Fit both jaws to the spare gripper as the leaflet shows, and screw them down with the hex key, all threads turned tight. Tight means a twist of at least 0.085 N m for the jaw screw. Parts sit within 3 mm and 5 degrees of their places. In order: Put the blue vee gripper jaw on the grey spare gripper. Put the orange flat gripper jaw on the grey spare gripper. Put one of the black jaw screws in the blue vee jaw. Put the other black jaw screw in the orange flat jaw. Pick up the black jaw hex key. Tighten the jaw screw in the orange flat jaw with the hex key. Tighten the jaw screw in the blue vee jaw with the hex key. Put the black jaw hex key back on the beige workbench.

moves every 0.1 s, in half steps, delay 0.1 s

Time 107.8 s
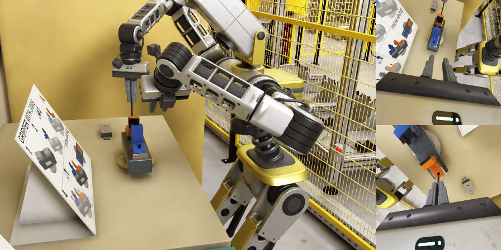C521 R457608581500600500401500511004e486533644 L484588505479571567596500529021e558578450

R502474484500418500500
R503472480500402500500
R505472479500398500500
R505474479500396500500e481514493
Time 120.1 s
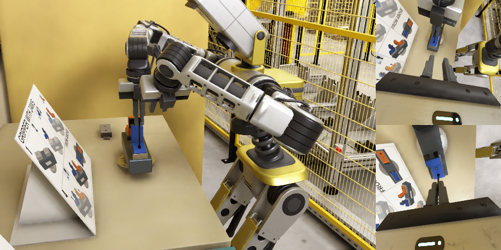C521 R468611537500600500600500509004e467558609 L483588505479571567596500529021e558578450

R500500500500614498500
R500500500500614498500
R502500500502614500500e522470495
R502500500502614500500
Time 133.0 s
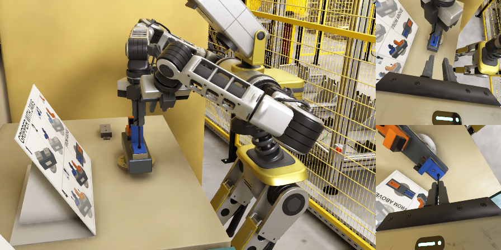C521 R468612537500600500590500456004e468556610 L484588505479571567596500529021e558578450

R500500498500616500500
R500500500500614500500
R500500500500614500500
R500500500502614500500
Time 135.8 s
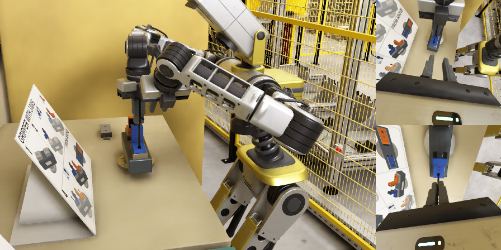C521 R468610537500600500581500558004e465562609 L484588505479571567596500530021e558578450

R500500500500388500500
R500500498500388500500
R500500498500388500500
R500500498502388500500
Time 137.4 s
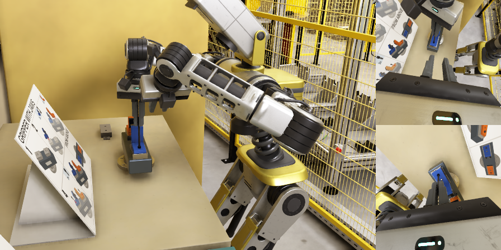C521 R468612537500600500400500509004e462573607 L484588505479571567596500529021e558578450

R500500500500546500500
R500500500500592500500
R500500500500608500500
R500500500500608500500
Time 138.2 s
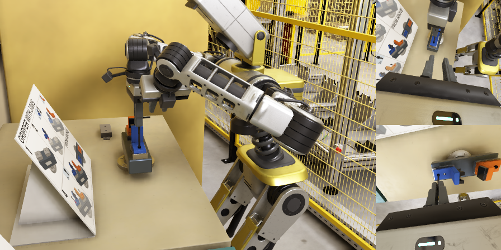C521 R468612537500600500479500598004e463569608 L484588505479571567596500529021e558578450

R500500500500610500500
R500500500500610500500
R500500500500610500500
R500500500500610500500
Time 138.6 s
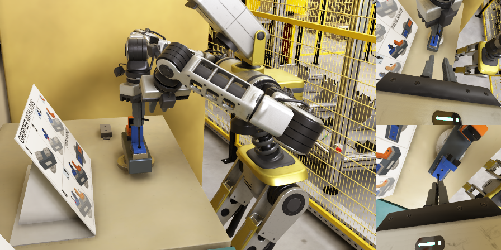C521 R468612537500600500558500581004e464565609 L484588505479571567596500529021e558578450

R500500500500610500500
R502500500500610502500
R502500500500610502500e511474505
R500500500500610500500
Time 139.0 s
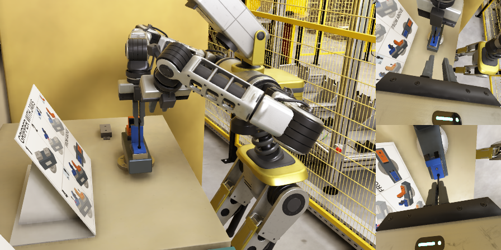C521 R468612537500600500599500511004e465562609 L484588505479571567596500529021e558578450

R500500500500610500500
R500500500500610500500
R500500500500610500500
R500500500500610500500
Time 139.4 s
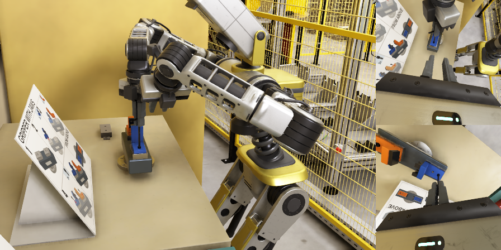C521 R468612537500600500575499434004e468557609 L484588505479571567596500529021e558578450

R500500498502610500500e517472496
R500500498502608500500
R500500500502608500500
R500500500500610502500
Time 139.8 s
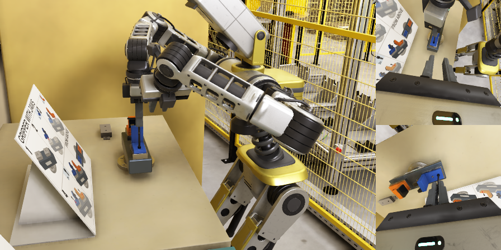C521 R468612537500600500502500400004e471551609 L484588505479571567596500529021e558578450

R500500500500610502500
R500500500502606500500e525472492
R498500500502590500500
R498500500500570500500
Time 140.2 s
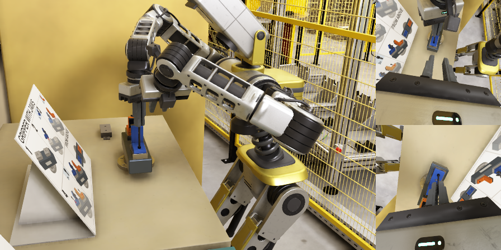C521 R468612537500600500430500429004e475546608 L484588505479571567596500529021e558578450

R498500500500562500500
R500500500500558500500
R500500500500536502500
R500500500500514502500
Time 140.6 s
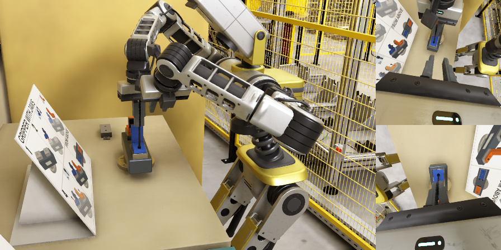C521 R468612537500600500406500465004e479543607 L484588505479571567596500529021e558578450

hold
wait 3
R500500500498504500500
hold
hold
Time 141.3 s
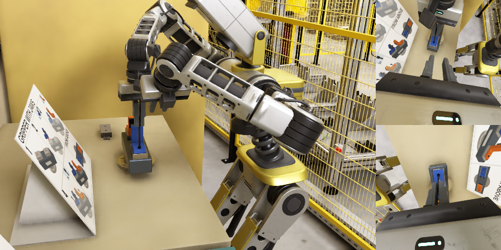C521 R468612537500600500405500468004e479542606 L484588505479571567596500530021e558578450

R500498500500488500500
R500496500500478500500
R500488500498484500500
R500480500498492501500
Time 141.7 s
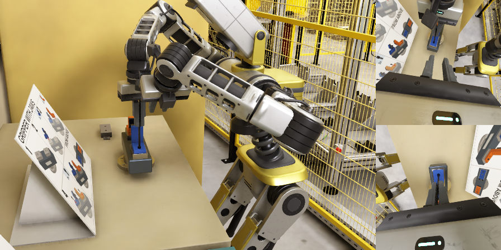C521 R468612537500600500408500460004e479543607 L483588505479571567596500529021e558578450

R500478502499494504500
R501476504499486506500
R500474508489460518500
R499474510478434530500 L500500502
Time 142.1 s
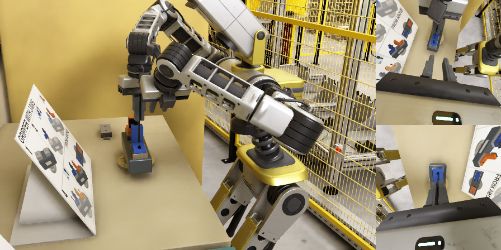C521 R468607537498600498412497453004e479541609 L484588505479571567596500529021e558578450

R503472511469420531500 L496500516
R508470510462414527500 L492500533
R512468511457412522500 L487500561
R515468512455414515500 L480500586
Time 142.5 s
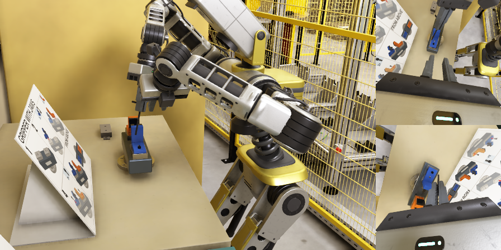C521 R469601539484594470454466418004e477539627 L483588508479571567596500530021e557578450

R518468511455418507500 L477502597
R518470511456424501500 L479502592502500500500e450476516
R514478510468442498500 L485500568e463478515
R509486506480464497500 L492500541
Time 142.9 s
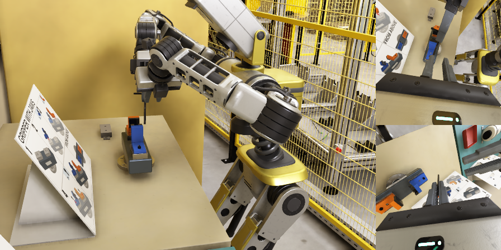C521 R473594542508577437509436423004e467556649 L478588528480571567596500529021e546573453

R506494501490482498500 L498500518
hold
L500500500
R500500500
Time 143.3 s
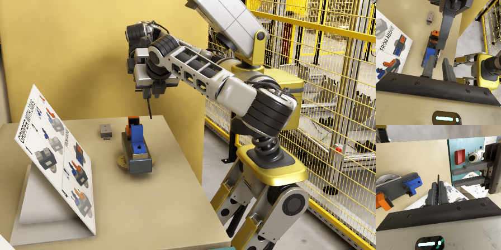C521 R474592543521570432520429433004e465564652 L477588533479571568596500529021e543571454

hold
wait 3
L498508508
L496516516500502500496
L492524525
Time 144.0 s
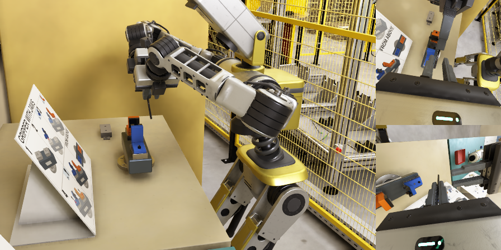C521 R474592543521571432520429432004e465564651 L476589534479571568596500529020e542571454

L491530529
L492526525
L496516517
L498508508498498501500
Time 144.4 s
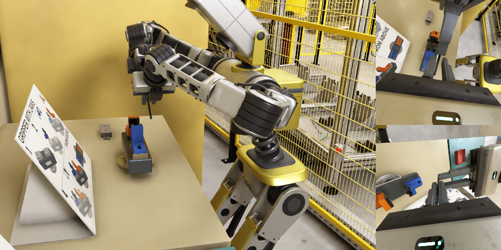C521 R474592543521571432520429432004e465564651 L475595540480571568596500529017e538572456

L500502502
L500498500500500500500
L500500500500500500482
L500500500500500500500
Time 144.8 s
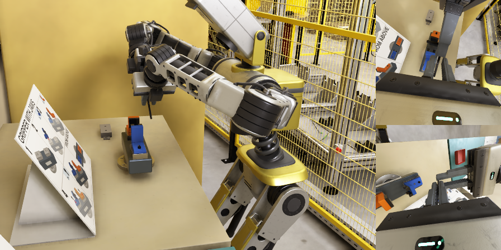C521 R474592543521571432520429432004e465564651 L474595540479571567596500529017e538572456

hold
hold
R500500500500498500500
hold
hold
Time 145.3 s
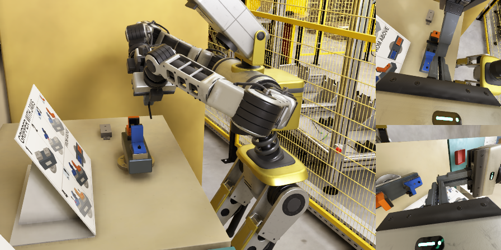C521 R474592543521571432520429432004e465564651 L474595540479571567596500530004e538572456

R500500500500500500520
hold
hold
hold
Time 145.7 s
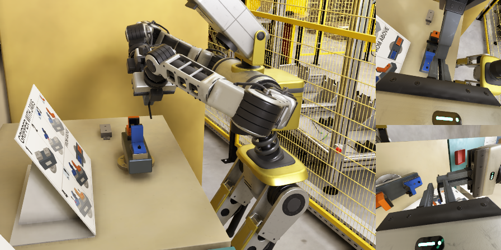C521 R474592543521571432520429432024e465564651 L474595540479571567596500529004e538572456

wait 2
R499492510500500500504 L501514488496490499500
R495480519500500500515 L505530470489474495500
R492464533 L512556445478452488500
R487454542500500500505e518488534 L515578423470432482500
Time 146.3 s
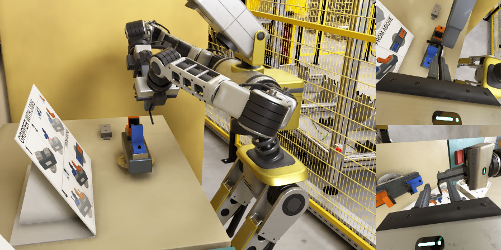C521 R473589546521571432520429432039e465564653 L475600536473576559591500542004e541572455

R488460538e516490527 L521592410468420473500
R494474525 L527596404469414467500
R497488512 L531598401474412463500e508494500
L535596404480410458500
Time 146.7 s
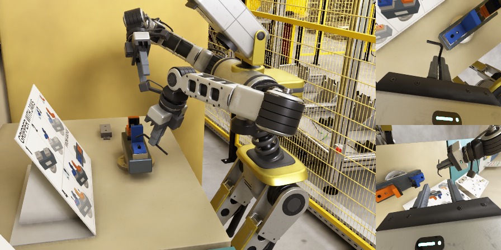C521 R471582553521570432520429433044e468563659 L480620516466592520550499587004e549571453

L538596408487410455500
L536594414495416455500
L529584433501434465500
L521572458502454478500
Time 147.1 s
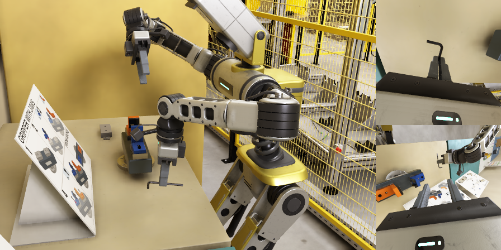C521 R471581553521571432520429432044e468562659 L488641497493600500488499599004e548574452

L511556480501476488500
L503540495e491504502
L500522500e493498502
Le498498501
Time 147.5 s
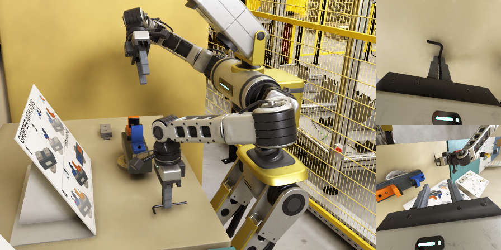C521 R471582553521571432520429432044e468562659 L491652493501600500472500596004e547577452

hold
hold
hold
L500504500
L500510500
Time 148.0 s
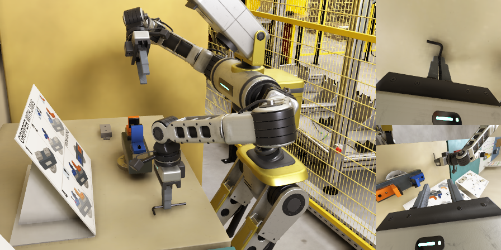C521 R471581553521571432520429432044e469563659 L490652493500600500473500596004e546577452

L500512500
L500510500
L500500500
hold
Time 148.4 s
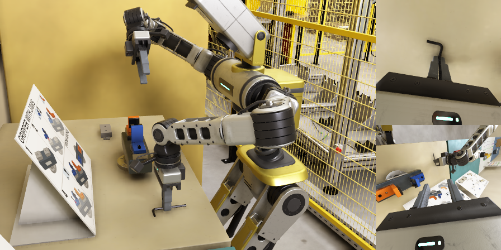C521 R471581553521570432520429433044e468562659 L491654493500600500473500596004e546578452

hold
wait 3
L500500500500500500513
hold
hold
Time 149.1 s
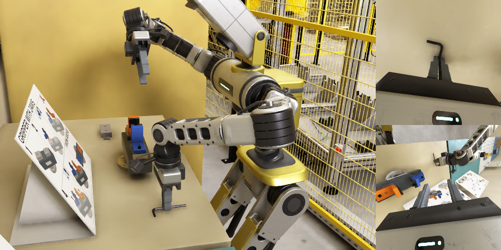C521 R471581553521571432520429432044e468563659 L491654493500600501473500596006e546578452

hold
L500498500
L500486500
L500470498500500500507
L502452492
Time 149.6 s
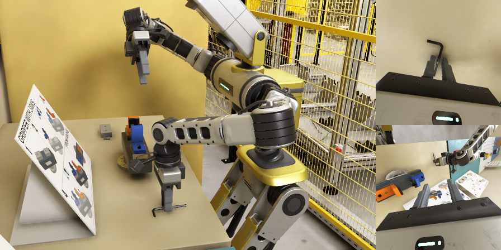C521 R471581553521571432520429432044e468563659 L490652493500600500473500596017e546577452

L504438483500500500513
L507426471
L507422465500500500504
L507440471
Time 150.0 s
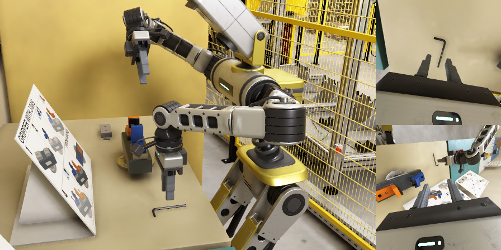C521 R471581553521570432520429432044e468563659 L492639489500600500473500596036e552575451

L505464481
L502482490
hold
hold
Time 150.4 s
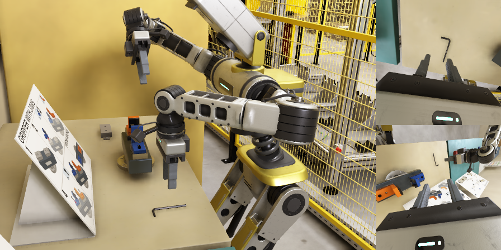C521 R471581553521570432520429432044e468563659 L493630485500600501473499596040e557575451

hold
hold
hold
hold
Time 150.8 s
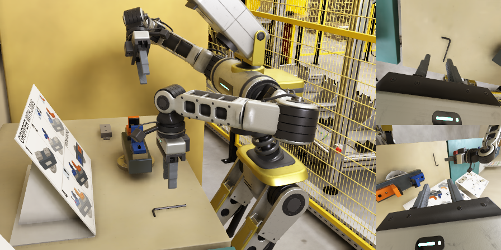C521 R471581553521571432520429432044e468563659 L493630485500600500473500596040e557575451

hold
hold
hold
hold
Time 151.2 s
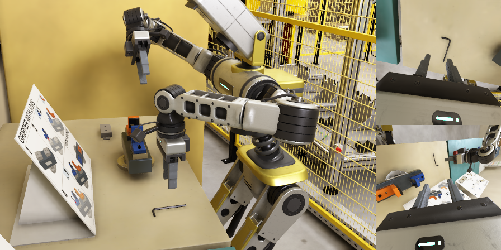C521 R471581553521571432520429432044e469563659 L493630485500600500473500596040e557575451

done
